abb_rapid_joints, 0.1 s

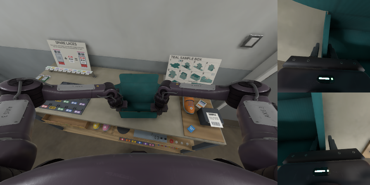R joints 77 34 -106 97 -68 -13 -29, 433 -136 895, 0 0 -100, 0 -100 0, 30. L joints 80 37 -111 102 -57 -27 -29, 481 133 906, 29 -1 -96, 0 -100 1, 30. Torso joints 846. Base. Head 0 52. Camera 130 0 1550, 61 0 -79, 0 -100 0
T_ROB_R: MoveAbsJ [77.4,34.4,-105.8,96.7,-68.1,-13.0,-28.9], vmax, fine, tool0;
T_ROB_R: g_MoveTo 29.9;
T_ROB_L: MoveAbsJ [80.5,36.5,-110.6,101.6,-56.6,-27.4,-29.4], vmax, fine, tool0;
T_ROB_L: g_MoveTo 29.9;
Set_torso [846.3];
Set_base [0.0,0.0,0.0];
Set_head [-0.1,52.0];

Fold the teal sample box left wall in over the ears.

T_ROB_R: MoveAbsJ [77.6,34.5,-105.7,97.0,-68.6,-12.7,-28.6], vmax, fine, tool0;
T_ROB_L: MoveAbsJ [80.7,36.9,-110.5,102.2,-56.8,-27.8,-29.1], vmax, fine, tool0;
